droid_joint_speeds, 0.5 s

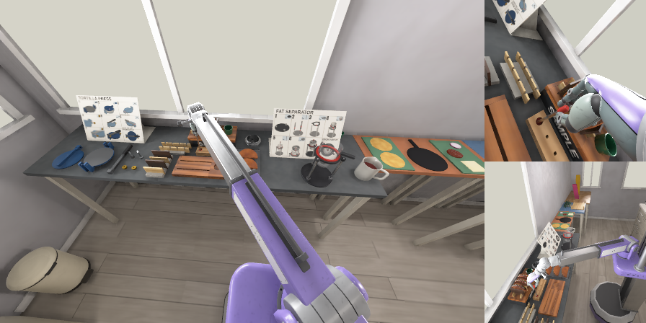R joints -35 95 311 -3 -58 5, 786 521 167, -1 0 -100, 86 50 0, 9, tips 15 34 122, 24 57 122, 7 59 123, -9 31 78, -19 32 71. Torso joints 662. Base. Head 5 48. Camera 35 180 780, 67 6 -74, 9 -100 0

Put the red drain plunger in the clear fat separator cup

[0.00, 0.00, 0.000, 0.00, 0.00, 0.00, 1.00, 0.000, 0.011, -0.004, -0.001, -0.002, 0.000, -0.002, -0.006, -0.002, 0.000, -0.003, -0.007, 0.003, -0.001, -0.006, 0.000, 0.000, 0.000, 0.000, 0.00, 0.00]
